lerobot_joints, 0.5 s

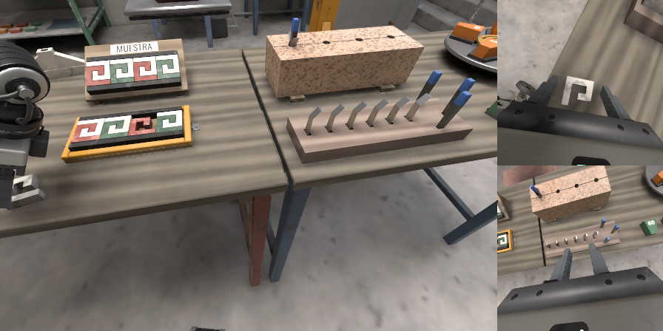R joints 88 59 -42 105 -96 104 25, 471 -297 311, 55 15 -82, 26 -97 0, 33. L joints 113 69 -127 111 -101 105 158, 335 441 43, -27 50 -82, 88 47 0, 81. Torso joints 360. Base. Camera 117 6 379, 64 5 -76, 7 -100 0
{"right_j1.pos": 88.4, "right_j2.pos": 59.3, "right_j3.pos": -41.9, "right_j4.pos": 104.6, "right_j5.pos": -96.3, "right_j6.pos": 104.4, "right_j7.pos": 25.4, "right_grip.pos": 30, "left_j1.pos": 112.8, "left_j2.pos": 69.4, "left_j3.pos": -126.9, "left_j4.pos": 111.5, "left_j5.pos": -101.3, "left_j6.pos": 105.1, "left_j7.pos": 157.6, "left_grip.pos": 73, "t1.pos": 360.4, "forward.pos": 0.0, "left.pos": 0.0, "turn_left.pos": 0.0}

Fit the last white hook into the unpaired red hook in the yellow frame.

{"right_j1.pos": 88.4, "right_j2.pos": 59.3, "right_j3.pos": -41.9, "right_j4.pos": 104.6, "right_j5.pos": -96.3, "right_j6.pos": 104.4, "right_j7.pos": 25.4, "right_grip.pos": 30, "left_j1.pos": 110.8, "left_j2.pos": 68.9, "left_j3.pos": -127.3, "left_j4.pos": 110.9, "left_j5.pos": -102.3, "left_j6.pos": 103.0, "left_j7.pos": 158.3, "left_grip.pos": 73, "t1.pos": 360.4, "forward.pos": 0.0, "left.pos": 0.0, "turn_left.pos": 0.0}
